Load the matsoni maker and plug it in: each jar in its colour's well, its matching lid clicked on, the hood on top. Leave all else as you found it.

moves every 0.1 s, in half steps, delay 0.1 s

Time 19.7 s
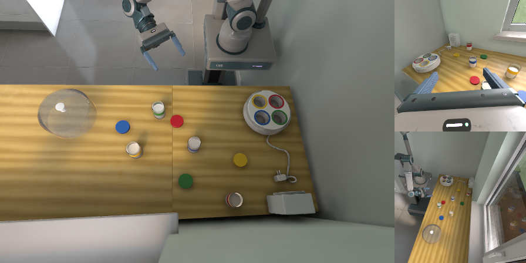C570 R489652371558533425421501439110e512568432

hold
R494498501500502500500
R470488507503508502500
R430472518510516504500
R390450533515526507500
R361428553519538507500
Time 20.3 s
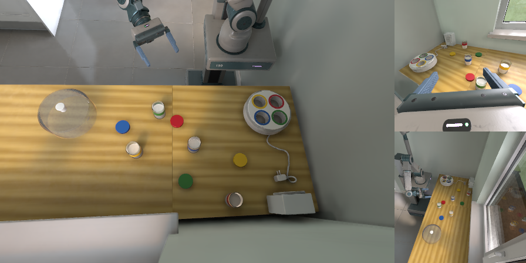C570 R479649374551537423416502445110e512568433

R348404571521546508500
R352386587520548510500
R369378593518548509500e522488514
R394380592514546508500e521488511
R424396577510538506500e520490510
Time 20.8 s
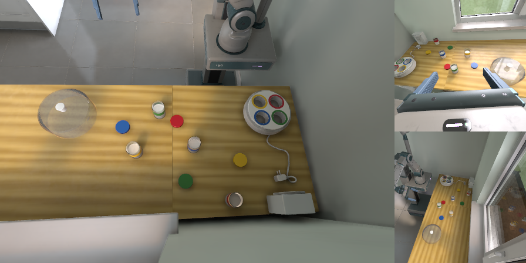C570 R441619397513555417401502486110e518564438

R451426557507528504500
R477460530503516502500
hold
hold
hold
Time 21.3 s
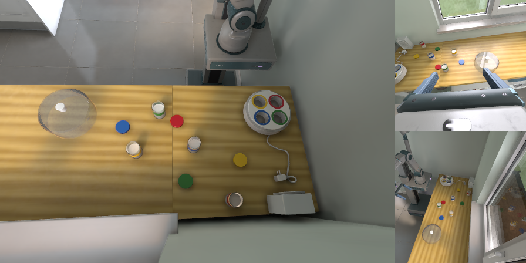C570 R434609405500558418400500499110e520563439

hold
hold
R500500500
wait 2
R511518486500500500470
R523536467
R536554449
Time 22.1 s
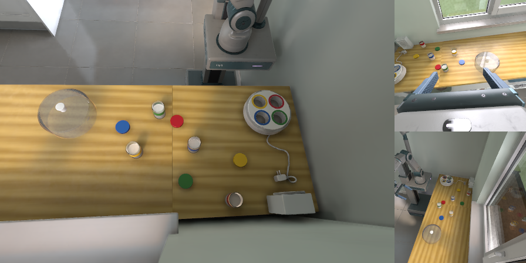C570 R437613402501557418400500499081e522563439

R541564441
R544572436502502501500
R546574434
R547574435
R547574435501502498500
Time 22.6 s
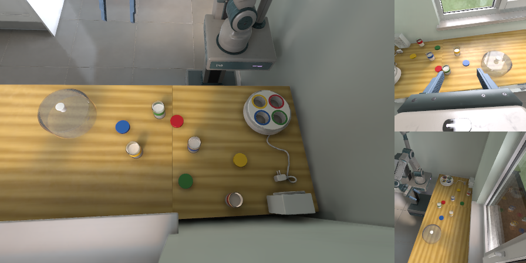C570 R447629387500558419400500500080e527561436

R546572434
R546574434
R544574436502502501500
R544576436
R546574437
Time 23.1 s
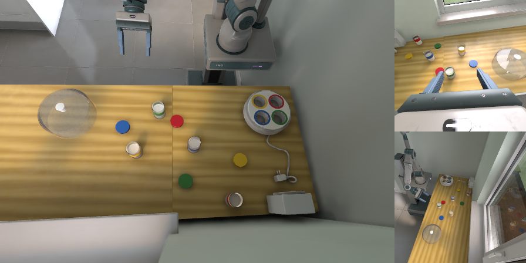C570 R460650368499559419400500502080e528561430

R543578437
R541582441503502499500
R539584444
R535582451
R529578457500502500500
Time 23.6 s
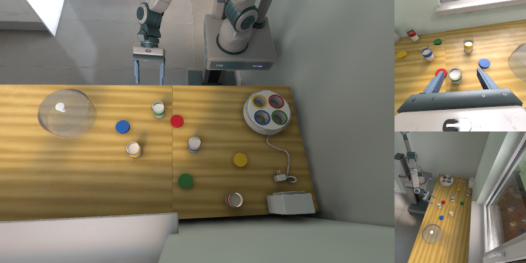C570 R469669355498561420400500502080e522564424

R522560469
R514540481
R508518491
R502506497
hold
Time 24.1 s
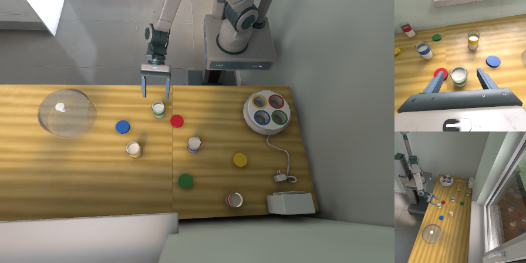C570 R473680349498561421400500503080e514569417

hold
hold
R500500500
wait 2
R505520491
R509538485e473520486
R508548476
R505544477
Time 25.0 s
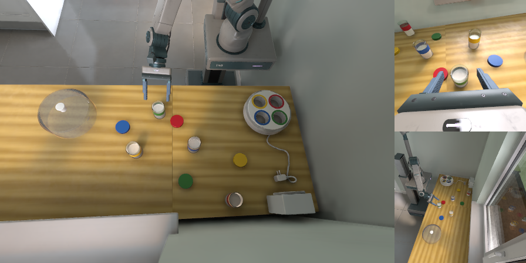C570 R474686347498561421400500503080e510573415

R503538476
R502532478
R500526481
R500522486
R499514490
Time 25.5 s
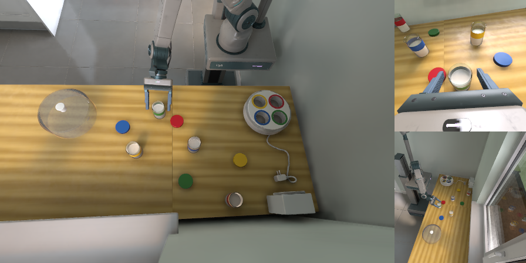C570 R475694341498561421400500503080e505579409

hold
hold
hold
hold
R500498500500500500460
R500498500500500500460
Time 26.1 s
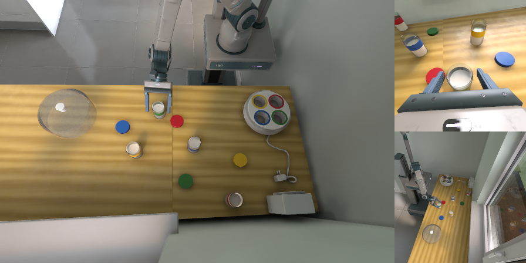C570 R475695341498561421400500503075e504579409

R500500500500500500460
R500500500500500500490
R500500500500500500490
R500500500500500500490
hold
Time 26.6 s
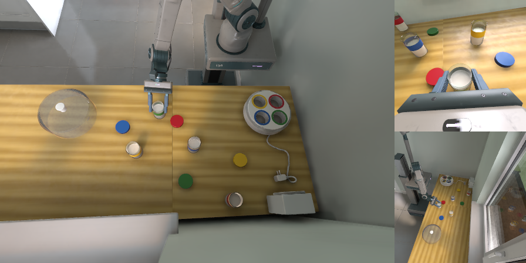C570 R475695341498561421400500503053e504579409

hold
hold
hold
R502472501
R503444502500498500500
